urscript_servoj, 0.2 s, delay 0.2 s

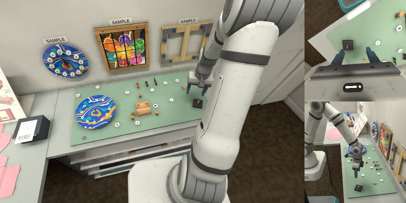R joints 19 24 120 0 36 -3, 479 -146 141, -1 0 -100, 29 96 0, 68. Torso joints 525. Base. Head -7 53. Camera -3 141 748, 59 -7 -80, -12 -99 0
servoj([0.3371, 0.4264, 2.0947, 0.0036, 0.6292, -0.0447])
rq_move(96)
set_torso([0.525])
set_base([0.000, 0.000, 0.0000])
set_head([-0.1185, 0.9298])

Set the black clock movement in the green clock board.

servoj([0.4160, 0.5722, 2.0298, -0.0090, 0.5377, -0.0482])
set_base([0.000, 0.000, 0.0001])
set_head([-0.1174, 0.9293])
